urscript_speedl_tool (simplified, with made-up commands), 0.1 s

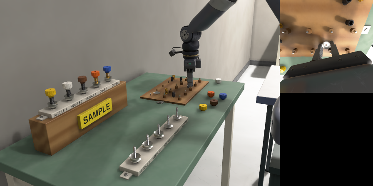R 204 390 1143, 0 100 0, 24 0 97, 27. Base. Camera 410, -2 35 94, 100 5 0

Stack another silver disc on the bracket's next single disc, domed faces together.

speedl(in_tool([-0.002, -0.001, -0.025, 0.00, 0.00, 0.00]), a=5)
rq_move(214)
set_base([0.000, 0.000, 0.00])
